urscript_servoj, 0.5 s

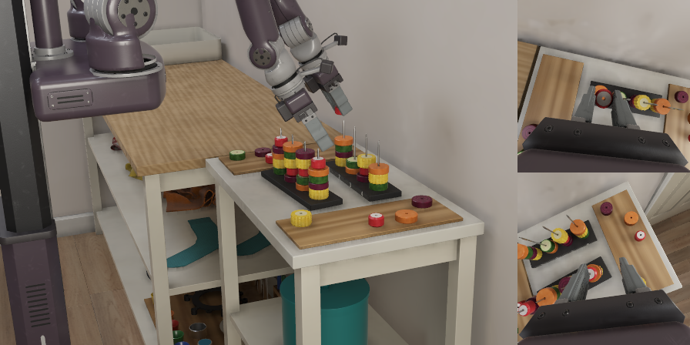R joints -16 14 70 81 -130 18 -23, 465 -129 161, 49 -11 -86, -22 -97 -1, 56. L joints -14 52 21 80 -108 9 -58, 603 89 163, 51 2 -86, 4 -100 0, 31. Torso joints 905. Base. Camera -131 -1592 638, 28 90 -33, 95 -31 -4
servoj([-0.2779, 0.2359, 1.2269, 1.4059, -2.2634, 0.3131, -0.4051]) # right
rq_move(103) # right
servoj([-0.2409, 0.9020, 0.3637, 1.4038, -1.8781, 0.1536, -1.0160]) # left
rq_move(170) # left
set_torso([0.905])
set_base([0.000, 0.000, 0.0000])

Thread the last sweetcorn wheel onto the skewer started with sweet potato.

servoj([-0.1540, 0.1890, 1.5086, 1.4015, -2.5891, 0.4869, -0.0371]) # right
servoj([-0.3738, 0.8644, 0.4062, 1.4274, -1.8365, 0.1947, -0.9543]) # left
rq_move(178) # left
set_torso([0.903])
set_base([0.000, 0.000, 0.0003])
